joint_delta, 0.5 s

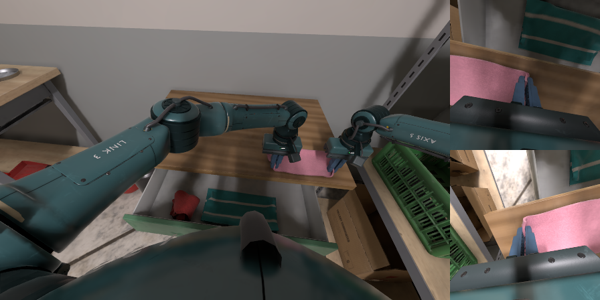R joints 84 50 -101 84 -92 74 -145, 509 -304 823, -1 -1 -100, 0 100 -1, 5. L joints 81 -13 -100 47 89 -78 61, 500 -108 821, -1 0 -100, 0 100 0, 4. Torso joints 368. Base. Camera 107 12 1296, 67 10 -73, 15 -99 0

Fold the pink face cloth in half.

R498494499501498499507496 L499509500510497501502496 B500500500
